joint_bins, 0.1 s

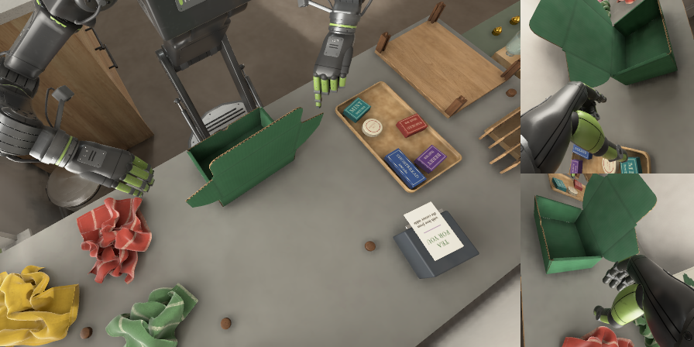R joints -21 58 34 122 91 -78 -32, 339 -354 173, 5 7 -100, 68 73 8, 41, tips 15 19 124, 21 75 125, 4 75 125, -13 76 122, -27 78 109. L joints 34 55 -39 134 59 -73 -1, 376 151 151, 15 9 -98, -50 86 0, 63, tips 15 8 124, 15 -98 126, 6 -44 74, -10 -40 66, -22 -39 60. Torso joints 410. Base. Camera 713 -220 741, -36 16 -92, 53 84 -6

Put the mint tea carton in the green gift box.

128 128 128 128 128 128 128 110 128 128 128 128 128 128 128 128 128 128 128 128 128 128 128 122 129 130 131 111 123 150 127 128 125 128 128 128 128 128 128 128 128 128 128 128 128 128 128 128 128 128
